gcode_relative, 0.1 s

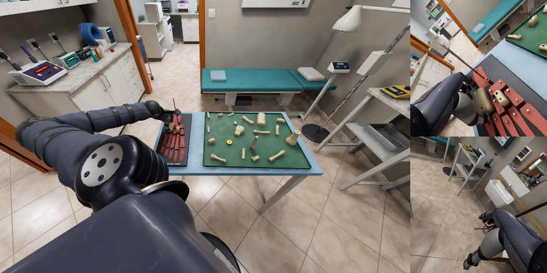R 384 -492 285, 0 0 -100, 99 -17 0, 96, tips 15 -12 123, 21 106 124, 4 106 125, -13 107 122, -28 104 102. L 311 634 52, 1 1 -100, -69 -73 -1, 43, tips 15 -7 124, 15 -86 126, 7 -43 67, -10 -40 60, -21 -39 55. Base. Head 51 48. Camera 100 61 590, 43 52 -74, 77 -63 0

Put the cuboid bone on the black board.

T2 G91 G1 X-0.6 Y-0.8 Z5.2 A0.0 B0.0 C0.0 S45.1
T2 M100 (middle) 0.0 0.0 1.1
T2 M100 (ring) 0.1 0.0 1.4
